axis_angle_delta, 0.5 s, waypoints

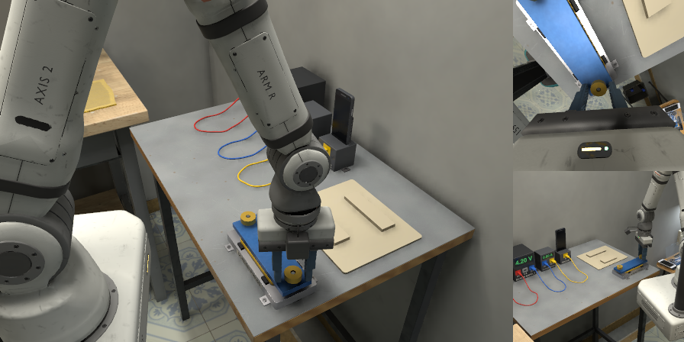R 410 40 56, 0 0 -100, 99 -12 0, 38. Camera 288 -419 598, 11 81 -58, 99 -15 -2

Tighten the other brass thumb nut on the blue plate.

position: 0.0 0.1 0.1; rotation: 0.00 0.00 1.00 63.6
